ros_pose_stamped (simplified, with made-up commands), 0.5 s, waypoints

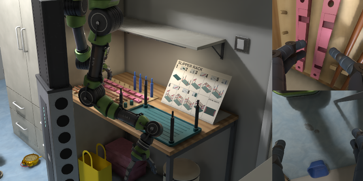R 153 -406 -21, 0 0 -100, 100 0 0, 126, tips 0 -75 146, 12 74 147, -12 74 147. L 393 581 65, 34 12 -93, -88 -31 -36, 45, tips 0 32 146, 12 -30 146, -12 -30 147. Base. Camera -502 -1652 1007, 42 82 -39, 89 -45 0
right_pose: {position: {x: 0.1528, y: -0.4061, z: -0.0207}, orientation: {x: 0.708, y: 0.707, z: 0.000, w: 0.001}}
right_gripper: {position: 0.1261}
right_thumb: {thumb_x: 0.0000, thumb_y: -0.0749, thumb_z: 0.1456}
right_index: {index_x: 0.0115, index_y: 0.0737, index_z: 0.1467}
right_middle: {middle_x: -0.0115, middle_y: 0.0737, middle_z: 0.1467}
left_pose: {position: {x: 0.3931, y: 0.5814, z: 0.0646}, orientation: {x: -0.803, y: 0.566, z: -0.106, w: 0.151}}
left_gripper: {position: 0.0450}
left_thumb: {thumb_x: 0.0000, thumb_y: 0.0317, thumb_z: 0.1456}
left_index: {index_x: 0.0115, index_y: -0.0302, index_z: 0.1464}
left_middle: {middle_x: -0.0115, middle_y: -0.0305, middle_z: 0.1466}
base: {forward: 0.0000, left: 0.0000, turn_left: 0.000}

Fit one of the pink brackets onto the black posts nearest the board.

right_pose: {position: {x: 0.1528, y: -0.4061, z: -0.0207}, orientation: {x: 0.707, y: 0.707, z: 0.003, w: 0.001}}
left_pose: {position: {x: 0.3835, y: 0.6199, z: 0.0666}, orientation: {x: -0.782, y: 0.605, z: -0.089, w: 0.119}}
left_gripper: {position: 0.0442}
left_thumb: {thumb_x: 0.0000, thumb_y: 0.0320, thumb_z: 0.1457}
left_index: {index_x: 0.0115, index_y: -0.0298, index_z: 0.1464}
left_middle: {middle_x: -0.0115, middle_y: -0.0301, middle_z: 0.1466}
base: {forward: 0.0001, left: -0.0002, turn_left: 0.000}
